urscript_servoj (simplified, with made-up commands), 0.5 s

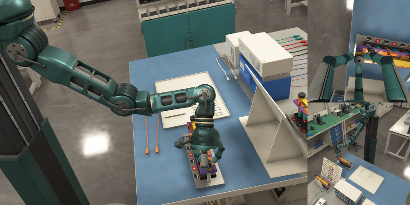R joints -4 42 54 -40 -100 -86, 588 -36 124, 0 0 -100, 10 100 0, 30, tips 0 -23 152, 20 11 152, -21 12 153. Torso joints 784. Base. Camera 645 -725 880, -23 79 -57, 97 16 -18
servoj([-0.0634, 0.7266, 0.9355, -0.6951, -1.7459, -1.5089])
rq_move(204)
set_thumb([0.000, -0.023, 0.152])
set_index([0.020, 0.011, 0.152])
set_middle([-0.021, 0.012, 0.153])
set_torso([0.784])
set_base([0.000, 0.000, 0.0000])

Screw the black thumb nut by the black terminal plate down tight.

servoj([-0.0116, 0.4887, 1.3717, -0.4108, -1.2978, -2.5046])
rq_move(209)
set_thumb([0.000, -0.020, 0.152])
set_index([0.020, 0.012, 0.153])
set_middle([-0.018, 0.010, 0.153])
set_base([0.000, 0.000, 0.0002])
